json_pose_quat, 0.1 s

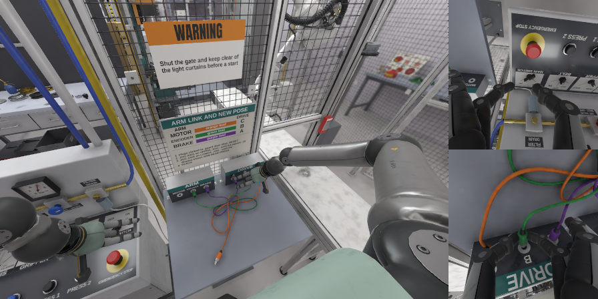R 579 -364 921, 42 20 -88, 0 97 23, 11, tips 0 -16 145, 23 76 145, 0 13 146, -23 86 142. L 451 251 1081, 34 0 -94, 0 100 0, 30, tips 0 25 145, 23 -101 131, 0 -23 147, -23 -99 132. Base. Head -22 42. Camera 132 -32 1640, 69 -28 -67, -38 -93 0
{"right": {"position": [0.579, -0.364, 0.921], "rotation": [0.215, 0.026, 0.970, 0.110], "gripper": 0.011, "thumb": [0.000, -0.016, 0.145], "index": [0.023, 0.076, 0.145], "middle": [0.000, 0.013, 0.146], "ring": [-0.023, 0.086, 0.142]}, "left": {"position": [0.451, 0.251, 1.081], "rotation": [0.171, -0.001, 0.985, 0.001], "gripper": 0.030, "thumb": [0.000, 0.025, 0.145], "index": [0.023, -0.101, 0.131], "middle": [0.000, -0.023, 0.147], "ring": [-0.023, -0.099, 0.132]}, "base": [0.000, 0.000, 0.000], "head": [-0.387, 0.733]}

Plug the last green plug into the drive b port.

{"right": {"position": [0.585, -0.365, 0.922], "rotation": [0.208, 0.014, 0.972, 0.111], "gripper": 0.000, "thumb": [0.000, -0.004, 0.140], "index": [0.023, 0.077, 0.145], "middle": [0.000, -0.006, 0.137], "ring": [-0.023, 0.088, 0.141]}, "left": {"rotation": [0.171, -0.001, 0.985, 0.000], "index": [0.023, -0.103, 0.129], "middle": [0.000, -0.022, 0.146], "ring": [-0.023, -0.103, 0.128]}, "head": [-0.385, 0.733]}
